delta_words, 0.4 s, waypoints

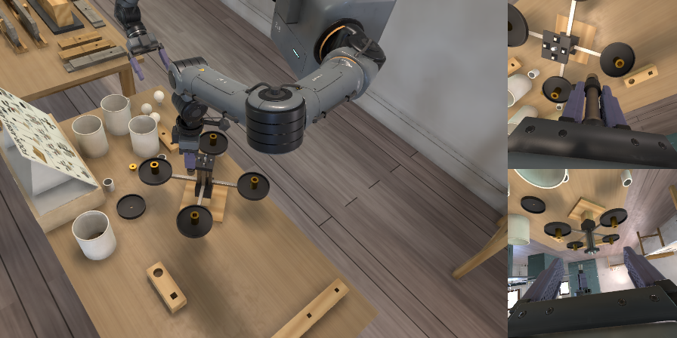R -246 797 1045, 49 62 -61, 79 0 62, 94. L -81 789 657, 0 100 0, 2 0 -100, 27. Base. Camera 1145, 10 77 63, 99 -12 0

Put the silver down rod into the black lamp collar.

R right 0 L right 32 down 5 away 83 cw 6 close 27 B500500500
